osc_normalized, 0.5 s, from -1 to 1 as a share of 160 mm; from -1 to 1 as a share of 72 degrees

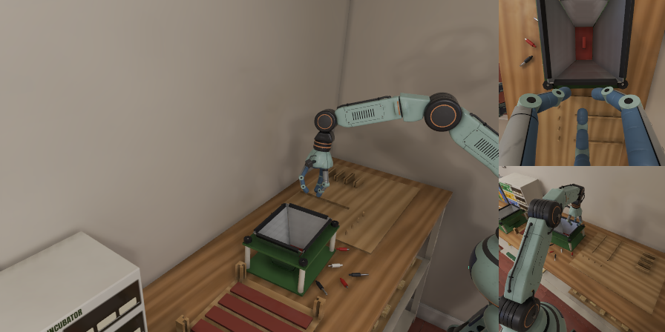R 609 239 1051, -1 19 -98, 89 -44 -9, 36, tips 0 -27 147, 21 13 147, -21 13 147. Base. Camera 64 1371 1739, 53 -73 -44, -80 -60 2

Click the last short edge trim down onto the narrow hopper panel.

[-0.434, -0.167, 0.309, -0.120, -0.011, -0.001, 0.28, 0.000, 0.008, 0.001, 0.000, 0.000, 0.000, 0.001, -0.006, 0.003, 0.000, 0.000, 0.000]
